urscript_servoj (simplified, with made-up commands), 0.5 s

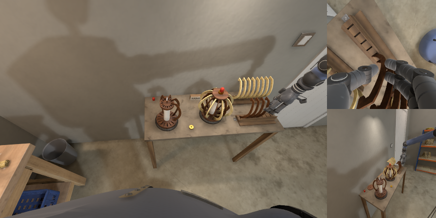R joints 100 65 -122 86 -61 14 -39, 748 -595 169, 4 19 -98, -88 46 6, 12, tips 0 -18 177, 15 16 178, -15 16 178. Torso joints 861. Base. Head 8 53. Camera 130 0 869, 60 9 -80, 14 -99 -1
servoj([1.7369, 1.1286, -2.1322, 1.5076, -1.0563, 0.2507, -0.6864])
rq_move(236)
set_thumb([0.000, -0.018, 0.177])
set_index([0.015, 0.016, 0.178])
set_middle([-0.015, 0.016, 0.178])
set_torso([0.861])
set_base([0.000, 0.000, 0.0000])
set_head([0.1363, 0.9209])

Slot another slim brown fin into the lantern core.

servoj([1.7383, 1.1294, -2.1318, 1.5085, -1.0580, 0.2503, -0.6867])
rq_move(255)
set_thumb([0.000, -0.009, 0.177])
set_index([0.015, 0.008, 0.178])
set_middle([-0.015, 0.007, 0.177])
set_base([0.000, 0.000, 0.0005])
